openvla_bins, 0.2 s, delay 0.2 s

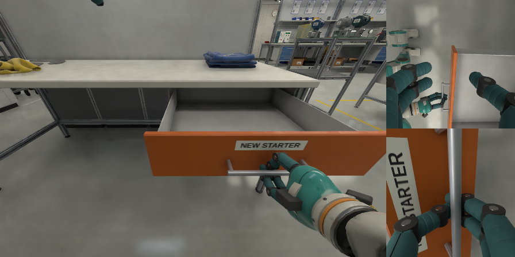R 176 92 321, -1 -11 99, 2 99 11, 0, tips 0 1 140, 12 1 144, -12 1 144. L -134 -168 157, 1 82 57, 0 -57 82, 50, tips 0 34 146, 12 -33 147, -12 -33 147. Base. Head 0 32. Camera 932, 0 -85 -53

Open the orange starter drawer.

128 130 125 128 128 128 0 128 128 128 128 128 128 128 128 128 128 128 128 128 128 128 100 128 128 128 128 128 128 128 128 128 128 128 128 128 128
